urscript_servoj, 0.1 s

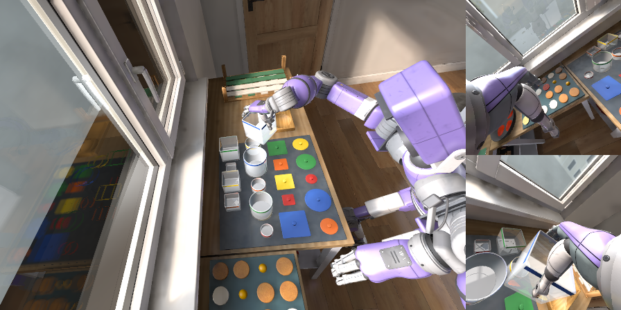R joints 135 56 -77 103 -128 108 -106, 580 -338 234, 6 -15 -99, 73 -67 15, 96, tips 6 -16 120, 21 117 118, 4 107 122, -13 107 119. L joints 156 71 -66 120 97 -106 50, 407 271 338, 0 0 -100, -100 0 0, 96, tips 15 12 123, 21 -106 124, 4 -106 125, -13 -107 122. Torso joints 284. Base. Camera 626 380 915, 8 -63 -77, -99 5 -13
servoj([2.3569, 0.9748, -1.3381, 1.7931, -2.2299, 1.8914, -1.8420]) # right
rq_move(0) # right
set_thumb([0.006, -0.016, 0.120]) # right
set_index([0.021, 0.117, 0.118]) # right
set_middle([0.004, 0.107, 0.122]) # right
set_ring([-0.013, 0.107, 0.119]) # right
servoj([2.7227, 1.2374, -1.1593, 2.0996, 1.6983, -1.8545, 0.8753]) # left
rq_move(0) # left
set_thumb([0.015, 0.012, 0.123]) # left
set_index([0.021, -0.106, 0.124]) # left
set_middle([0.004, -0.106, 0.125]) # left
set_ring([-0.013, -0.107, 0.122]) # left
set_torso([0.284])
set_base([0.000, 0.000, 0.0000])

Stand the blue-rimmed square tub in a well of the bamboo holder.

servoj([2.3373, 1.0879, -1.3489, 1.8019, -2.2697, 1.9053, -1.8369]) # right
set_thumb([0.004, -0.012, 0.120]) # right
set_middle([0.004, 0.103, 0.122]) # right
set_ring([-0.012, 0.099, 0.121]) # right
